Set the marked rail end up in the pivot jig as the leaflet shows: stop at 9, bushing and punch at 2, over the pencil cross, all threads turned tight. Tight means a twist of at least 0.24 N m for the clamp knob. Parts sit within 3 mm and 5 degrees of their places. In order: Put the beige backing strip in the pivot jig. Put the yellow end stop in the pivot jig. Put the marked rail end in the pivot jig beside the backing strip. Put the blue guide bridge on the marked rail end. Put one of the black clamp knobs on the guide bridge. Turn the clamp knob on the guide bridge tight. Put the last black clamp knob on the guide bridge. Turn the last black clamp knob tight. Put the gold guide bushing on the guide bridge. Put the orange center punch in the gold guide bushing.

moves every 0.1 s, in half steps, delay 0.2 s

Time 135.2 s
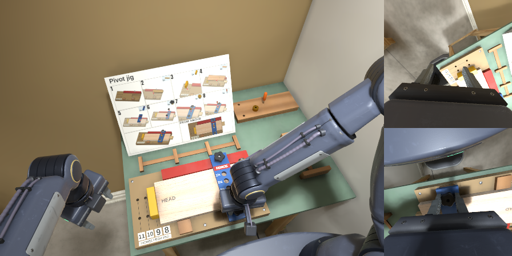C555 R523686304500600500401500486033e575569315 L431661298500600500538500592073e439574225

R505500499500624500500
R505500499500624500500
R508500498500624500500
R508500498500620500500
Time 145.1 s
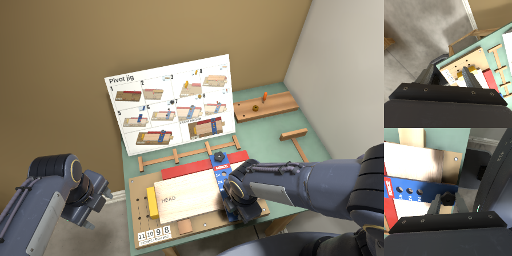C555 R523686305500600500540500409034e550562271 L431661298500600500538500592073e439574225

R503498495500554500500
R505498496500554500500
R506498494498552499500
R506500494498552499500
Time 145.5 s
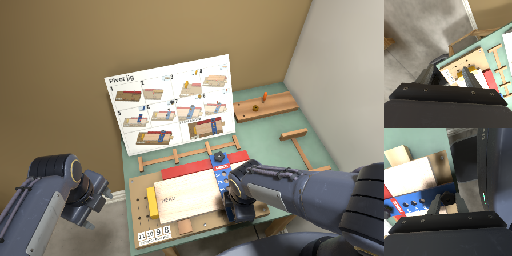C555 R523686305500600501502501400034e548564266 L431661298500600500538500592073e439574225

R503500495500554500500
R503500495499556502500
R505500496499550502500
R505500496498538499500
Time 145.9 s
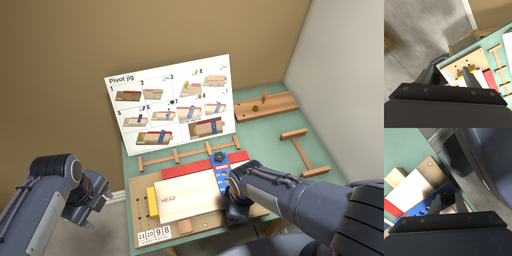C555 R523686305500600501464500407033e545566261 L431661298500600500538500592073e439574225

R505500496498528499500
R505500496498522499500
R505500496498518499500e500502500
R503498499500500500500e500500500
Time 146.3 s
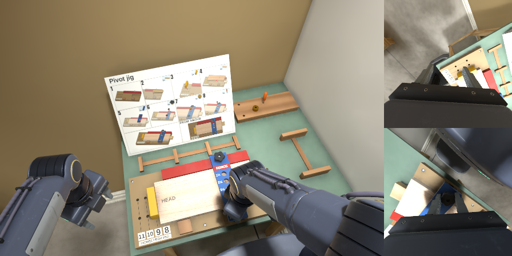C555 R523686305500600501442500419033e543567258 L431661298500600500538500592073e439574225

hold
hold
hold
hold
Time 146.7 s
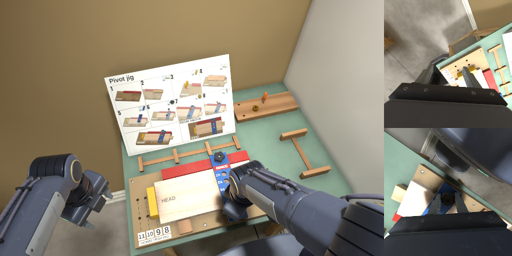C555 R523686305500600500439500420033e542568257 L431661298500600500538500592073e439574225

R503498499500496500515
hold
hold
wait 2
R501500498
